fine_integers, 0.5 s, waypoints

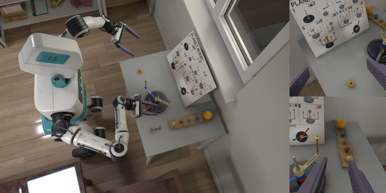R 552 -130 172, 81 -9 -58, -11 -99 0, 48. L 481 281 266, 69 -27 -68, -33 -94 4, 128. Base. Camera 387 -583 1646, 7 35 -93, 99 -14 3
55248,-13026,17163,27487,-1565,14130,4772,48109,28121,26561,26940,-4408,11731,12800,0,0,0

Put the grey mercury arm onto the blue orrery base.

53162,-20814,10163,27479,-1598,14066,4772,48155,28152,26566,26963,-4409,11731,12800,61,2,0
